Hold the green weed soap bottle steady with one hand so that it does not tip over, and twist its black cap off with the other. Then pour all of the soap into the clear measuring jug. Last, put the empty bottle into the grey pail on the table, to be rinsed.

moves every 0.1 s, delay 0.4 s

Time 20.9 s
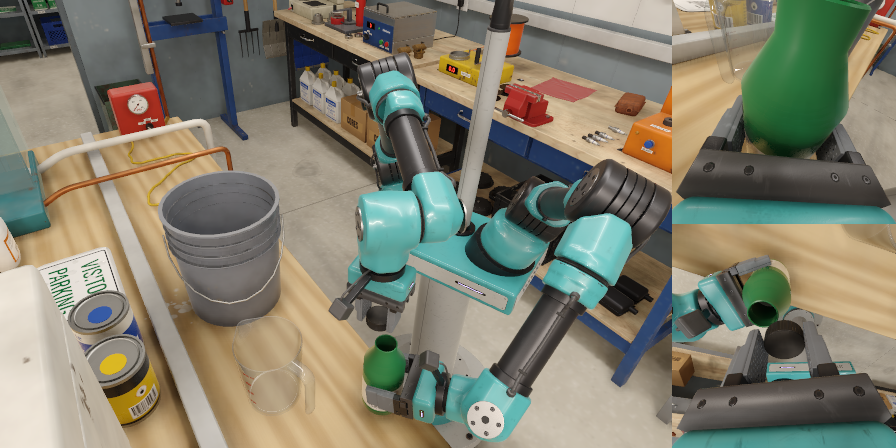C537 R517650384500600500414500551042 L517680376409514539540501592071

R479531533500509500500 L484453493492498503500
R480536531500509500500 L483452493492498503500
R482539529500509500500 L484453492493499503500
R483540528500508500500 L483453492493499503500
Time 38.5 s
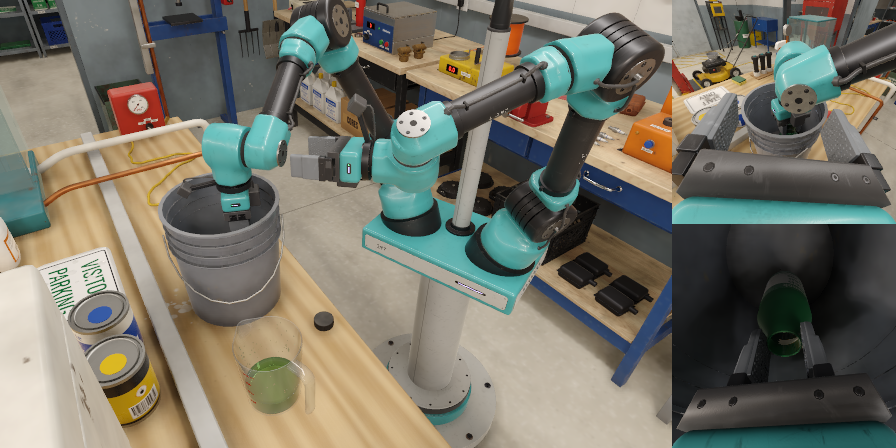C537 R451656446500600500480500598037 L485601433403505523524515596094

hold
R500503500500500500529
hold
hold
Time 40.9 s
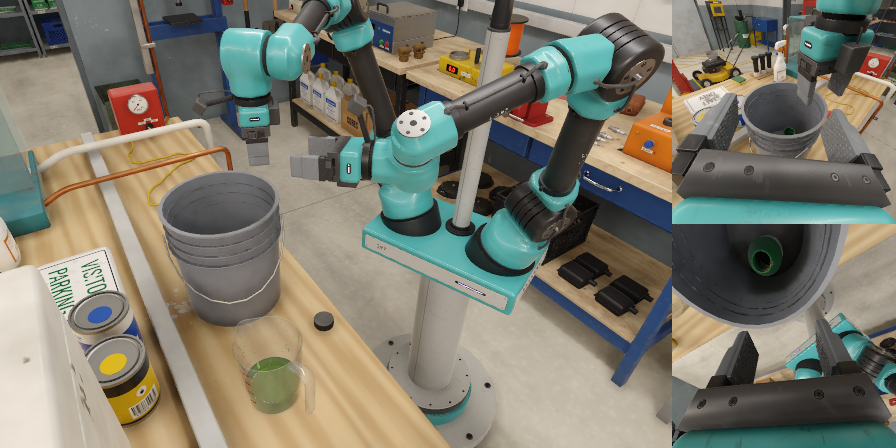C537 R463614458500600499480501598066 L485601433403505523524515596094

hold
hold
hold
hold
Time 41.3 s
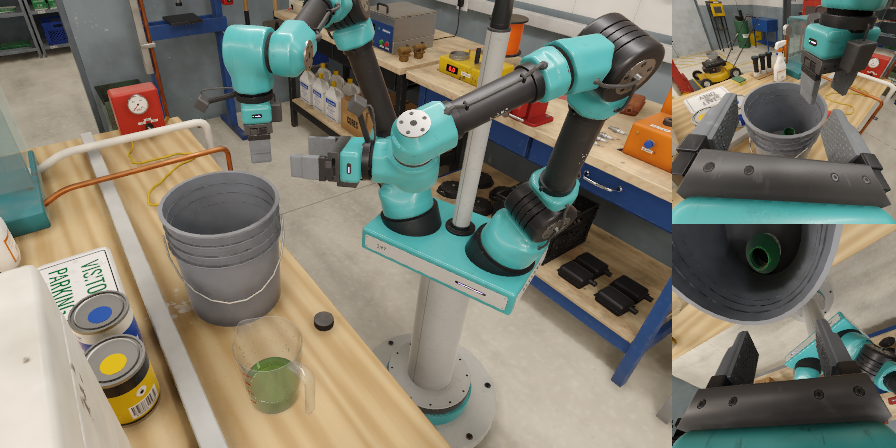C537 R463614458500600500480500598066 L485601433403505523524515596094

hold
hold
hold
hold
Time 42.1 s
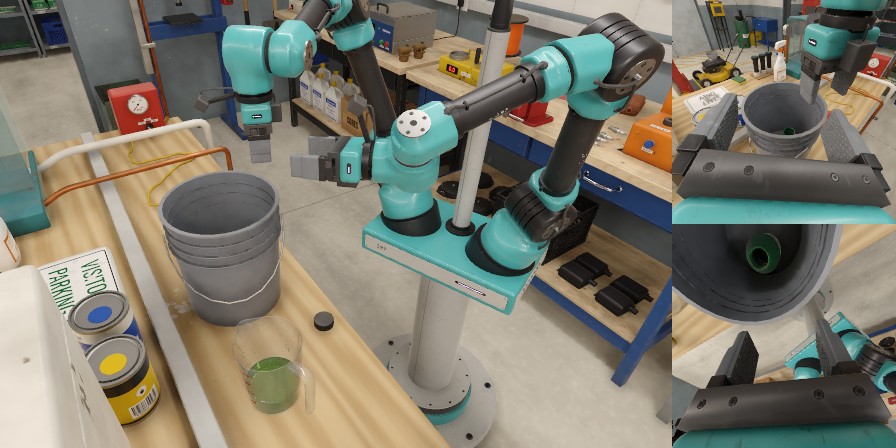C537 R463614458500600500481500598066 L485601433403505523524515596094

hold
hold
hold
hold
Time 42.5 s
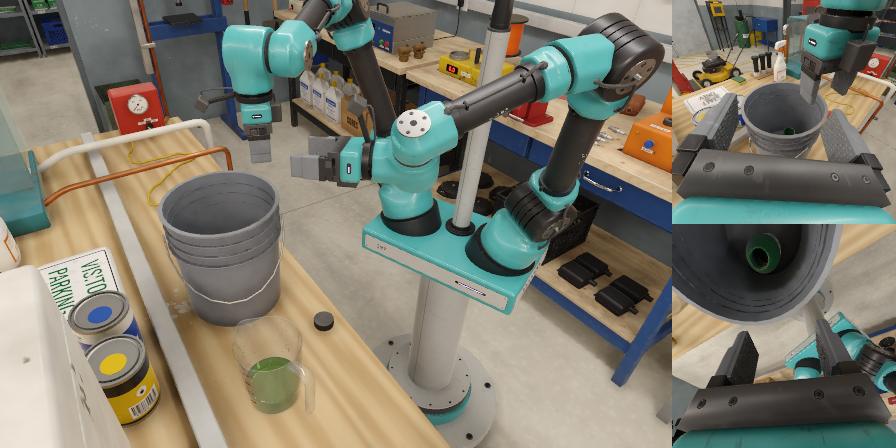C537 R463614458500600500481500598066 L485601433403505523524515596094

done
